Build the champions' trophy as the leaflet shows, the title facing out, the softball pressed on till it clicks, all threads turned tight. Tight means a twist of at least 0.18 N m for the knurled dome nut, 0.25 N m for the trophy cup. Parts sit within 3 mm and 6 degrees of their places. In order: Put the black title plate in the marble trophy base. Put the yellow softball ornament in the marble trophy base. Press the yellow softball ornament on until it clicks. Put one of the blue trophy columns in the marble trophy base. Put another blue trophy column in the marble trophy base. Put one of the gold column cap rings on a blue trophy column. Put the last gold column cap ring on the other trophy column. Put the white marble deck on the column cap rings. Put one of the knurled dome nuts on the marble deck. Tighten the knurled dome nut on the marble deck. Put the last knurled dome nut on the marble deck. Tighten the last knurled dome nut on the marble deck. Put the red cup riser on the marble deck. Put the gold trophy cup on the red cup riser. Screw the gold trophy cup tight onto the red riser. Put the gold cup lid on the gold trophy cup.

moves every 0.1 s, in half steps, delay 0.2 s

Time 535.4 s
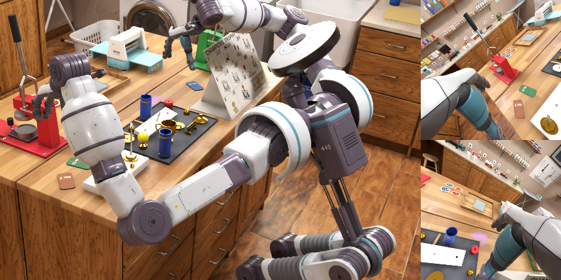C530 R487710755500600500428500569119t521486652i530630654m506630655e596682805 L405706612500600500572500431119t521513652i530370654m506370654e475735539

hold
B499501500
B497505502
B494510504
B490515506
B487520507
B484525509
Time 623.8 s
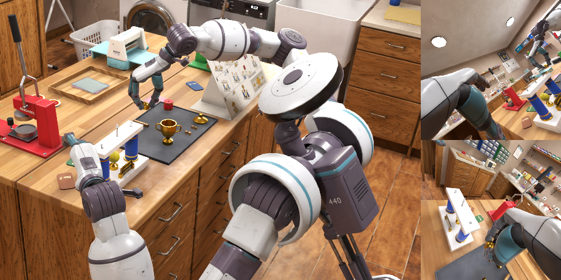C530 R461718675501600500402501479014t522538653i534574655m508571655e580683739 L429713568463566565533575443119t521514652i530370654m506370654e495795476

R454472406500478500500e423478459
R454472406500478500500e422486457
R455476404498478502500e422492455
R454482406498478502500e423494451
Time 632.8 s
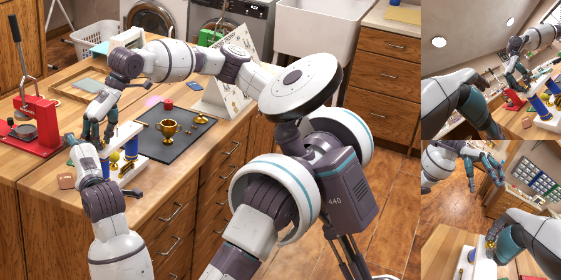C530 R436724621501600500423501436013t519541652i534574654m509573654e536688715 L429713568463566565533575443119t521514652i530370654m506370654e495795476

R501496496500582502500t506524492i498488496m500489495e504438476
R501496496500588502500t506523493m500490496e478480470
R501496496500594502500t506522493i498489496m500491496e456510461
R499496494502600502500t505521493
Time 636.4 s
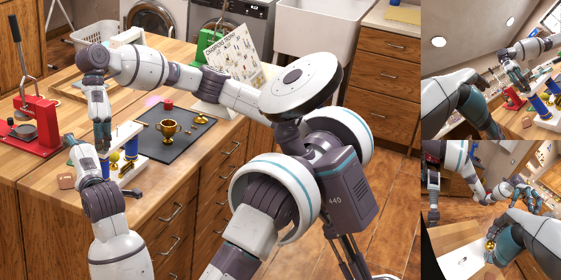C530 R435724621499600499525499403025t521535653i534581654m509581654e517705696 L428713567463566565533575443119t521514652i530370654m506370654e495795477

Rt502513496i499495498m500496498
R498502498t503524491i498490496m499491495
Rt504531488i498486495m499486494
Rt503528489
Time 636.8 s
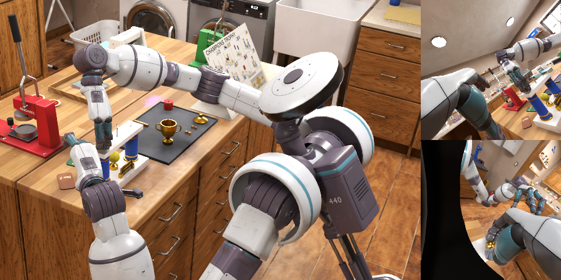C530 R435724621500600500526500403015t522541652i533576654m509577653e516705695 L429713568463566565533575443119t521514652i530370654m506370654e495795477

Rt503529488i498485495m499486494
R501498496500528500500i498486495e518494527
R501498496500570500500m500487495
R502498498500596502500t502530488e566482583
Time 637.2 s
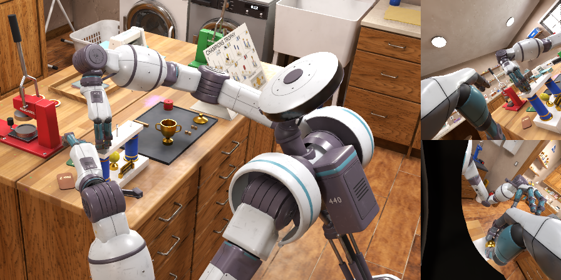C530 R435724621500600500519500402013t522541652i534574653m508575653e517704697 L429713568463566565533575443119t521514652i530370654m506370654e495795477

R502498498498598502500t501527490i498489496m500490496
R502498498498594502500t502530488i497487495m499488494e563454561
R500498498498588502500
R501496496497584504500e550424528
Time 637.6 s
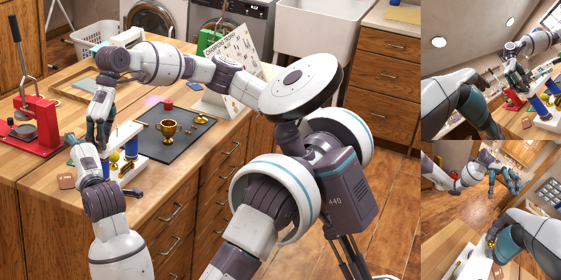C530 R436724621501600501452501412013t522542652i534574653m508575653e530698712 L429713568463566565533575443119t521514652i530370654m506370654e494796476

R498496498499580504500m500488495
R498496498500580502500
R498496498500582502500
R498496498500584502500e492460474
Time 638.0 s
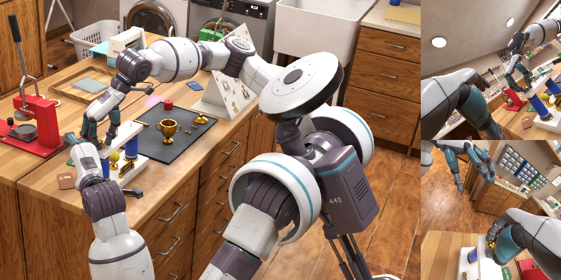C530 R436725621501600500411501455013t522542652i533575653m508575653e538682715 L429713568463566565533575443119t521514652i530370654m506370654e495795477

R498496498500590502500e465506468
R496496497500596500500e451504452
R496496497500604500500t502529488m500487494
R496496497502610500500e446448406
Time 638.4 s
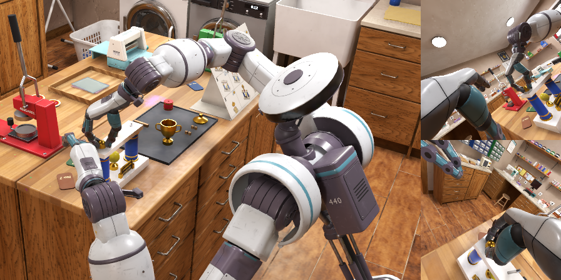C530 R436725620500600499402500518013t522542652i533575653m508576653e533679708 L429713568463566565533575443119t521514652i530370654m506370654e495795476

R496496497502614498500
R496496497502616498500e439468387
R496496499502616498500e452454381
R498496500502608498500t501522492i498490497m500490496e461462390
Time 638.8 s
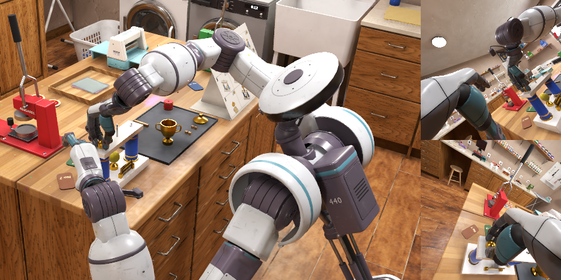C530 R436725620499600498446501584013t521542652i533575653m508576653e522671689 L429713568463566565533575443119t521514652i530370654m506370654e495795476

R500494500502568498500t500508498i499497499m500497499
R500494500502526498500t500499500i500500499m499500500
R502494502i500500499m500500499
R502494500500492498500t501500500i500501500
